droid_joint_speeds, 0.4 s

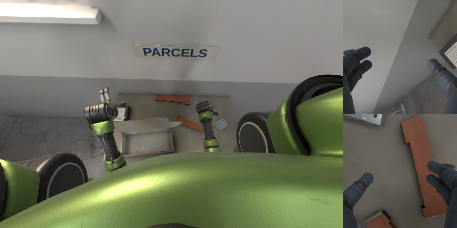R joints 8 -17 103 -33 -63 -136, 356 -330 921, -15 -9 -98, -69 72 4, 83, tips 0 -51 146, 12 49 147, -12 49 147. L joints 1 -16 140 -2 -101 9, 480 252 1198, 87 15 -46, -45 -11 -89, 87, tips 0 52 146, 12 -52 147, -12 -52 147. Torso joints 834. Base. Head -12 69. Camera 86 -12 1814, 35 -7 -93, -20 -98 0

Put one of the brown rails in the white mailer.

[-0.48, -0.28, 0.16, 0.06, 0.30, 0.20, 0.34, 0.000, 0.000, 0.000, 0.000, 0.000, 0.000, 0.000, 0.000, 0.000, 0.00, -0.02, 0.02, 0.00, 0.01, 0.00, 0.30, 0.000, 0.000, 0.000, 0.000, 0.000, 0.000, 0.000, 0.000, 0.000, 0.000, 0.000, 0.000, 0.000, 0.00, 0.00]
